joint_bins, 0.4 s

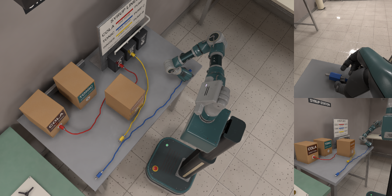R joints 86 75 -128 113 -101 100 70, 235 -447 29, -6 -65 -76, -97 20 -10, 16, tips 15 25 123, 16 69 125, 6 44 73, -10 40 65, -21 39 59. Torso joints 760. Base. Camera 191 577 1665, 11 -40 -91, -88 -46 9

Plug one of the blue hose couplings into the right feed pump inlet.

120 123 126 120 125 119 127 43 128 129 128 128 127 128 128 128 129 127 128 127 128 128 129 128 128 128 128
